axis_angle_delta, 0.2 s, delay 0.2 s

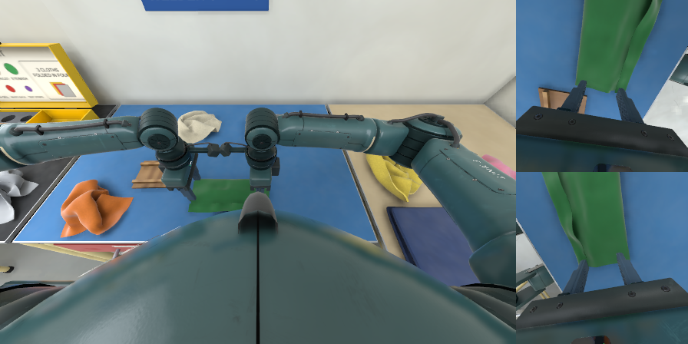R 354 -5 850, 0 1 -100, 100 -1 0, 52. L 355 183 852, 1 0 -100, -100 1 -1, 55. Base. Head 0 54. Camera 102 0 1275, 58 0 -81, 0 -100 0

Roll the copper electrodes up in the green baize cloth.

right position: -3.2 1.2 -0.3; rotation: 0.09 0.67 0.73 0.1; gripper: 1.8
left position: -3.1 -0.9 -0.3; rotation: -0.06 0.79 0.61 0.1; gripper: 1.8
base: 0.0 0.0 0.0
